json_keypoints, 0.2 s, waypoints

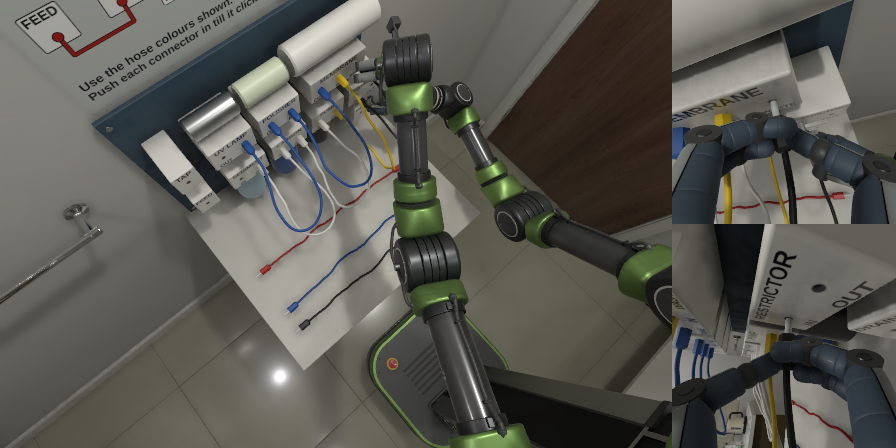R 777 -175 202, 63 76 -18, 16 -36 -92, 0, tips 0 -10 130, 12 -1 128, -12 14 131. L 782 -166 320, 66 4 -75, -28 -91 -30, 0, tips 0 10 130, 12 1 128, -12 -14 131. Base. Camera 417 254 991, 20 -20 -96, -65 -76 2
{"right": {"points": [701.9, -265.5, 223.9, 775.4, -171.0, 211.0, 778.6, -178.2, 192.6], "thumb": [0.0, -9.8, 130.4], "index": [11.5, -1.2, 127.6], "middle": [-11.5, 14.0, 130.6]}, "left": {"points": [702.5, -171.2, 410.3, 779.0, -175.0, 317.3, 784.5, -156.7, 323.3], "thumb": [0.0, 10.2, 130.3], "index": [11.5, 1.2, 127.8], "middle": [-11.5, -14.1, 131.3]}, "base": [0.0, 0.0, 0.000]}

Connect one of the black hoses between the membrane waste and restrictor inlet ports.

{"right": {"points": [705.9, -265.3, 224.7, 779.4, -170.8, 211.8, 782.6, -177.9, 193.4], "thumb": [0.0, -4.3, 128.4], "index": [11.5, -2.3, 126.2], "middle": [-11.5, 0.5, 121.6]}, "left": {"points": [706.5, -170.4, 410.3, 783.1, -174.3, 317.4, 788.7, -156.0, 323.4], "thumb": [0.0, 4.9, 128.2], "index": [11.5, 1.7, 127.0], "middle": [-11.5, 0.7, 121.3]}, "base": [-0.1, 0.0, 0.000]}
